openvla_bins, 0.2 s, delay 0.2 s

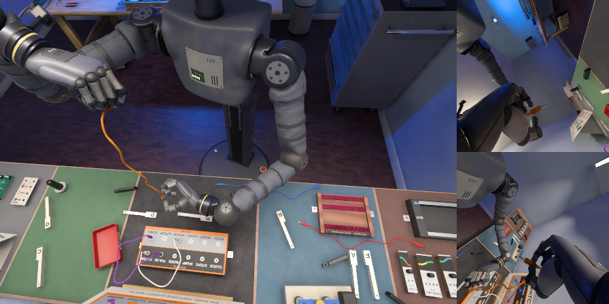R -231 -81 446, 22 73 65, 97 -10 -22, 0, tips 18 35 106, 19 55 108, 7 45 63, -10 43 56, -22 42 51. L -219 150 732, -96 29 3, 27 91 -32, 11, tips 17 -28 106, 17 -65 108, 6 -43 74, -10 -40 66, -21 -39 59. Base. Camera 944, -6 -46 -88

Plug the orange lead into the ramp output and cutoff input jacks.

128 128 128 128 128 128 0 128 128 128 128 128 128 128 128 128 128 128 128 128 128 128 128 128 128 128 128 128 18 128 128 128 128 128 128 128 128 128 128 128 128 128 128 128 128 128 128
